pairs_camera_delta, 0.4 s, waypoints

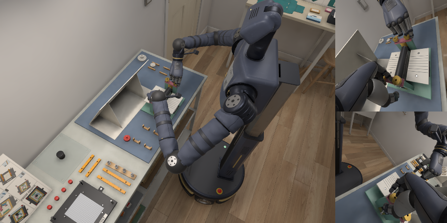R 64 -177 1405, -3 57 82, -7 82 -57, 17, tips 15 24 124, 16 69 125, 6 43 74, -10 40 66, -22 40 59. L -55 -38 1301, -4 57 82, 19 81 -56, 18, tips 15 -23 124, 15 -69 125, 6 -43 74, -10 -40 66, -22 -39 60. Base. Camera 1194, 4 -57 -82

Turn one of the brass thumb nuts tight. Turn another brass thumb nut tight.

R: position x=-30 y=+11 z=-9 rotation rx=-0.1 ry=+0.1 rz=-0.1 grip=-1 thumb thumb_x=+0 thumb_y=+1 thumb_z=+0 index index_x=-1 index_y=-1 index_z=+0 middle middle_x=+0 middle_y=+0 middle_z=+0 ring ring_x=+0 ring_y=+0 ring_z=+0 little little_x=+0 little_y=+0 little_z=+0 | L: position x=+25 y=-17 z=+14 rotation rx=+0.1 ry=+0.1 rz=+0.1 grip=-2 thumb thumb_x=-1 thumb_y=-2 thumb_z=+0 index index_x=+0 index_y=+1 index_z=+0 middle middle_x=+0 middle_y=+0 middle_z=+0 ring ring_x=+0 ring_y=+0 ring_z=+0 little little_x=+0 little_y=+0 little_z=+0 | base forward=+0 left=+0 turn_left=+0.0
